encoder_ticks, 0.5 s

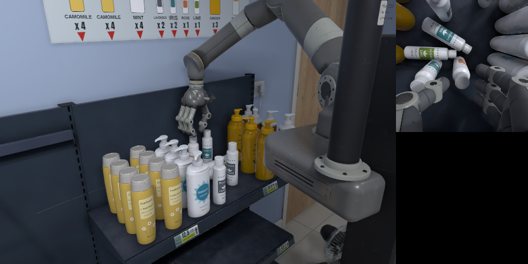R joints 17 52 41 87 -52 65 -94, 663 127 220, -3 6 -100, -32 95 7, 45, tips 0 -35 176, 30 33 178, 0 33 178, -30 33 178. Torso joints 892. Base. Camera -368 568 601, 86 -38 -33, -41 -91 -3
2242,2636,2518,3036,1461,2791,982,45,0,-35,176,30,33,178,0,33,178,-30,33,178,892,0,0,2048

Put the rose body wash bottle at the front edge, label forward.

2236,2638,2514,3031,1457,2788,987,45,0,-36,176,30,33,178,0,33,178,-30,33,178,892,0,0,2048
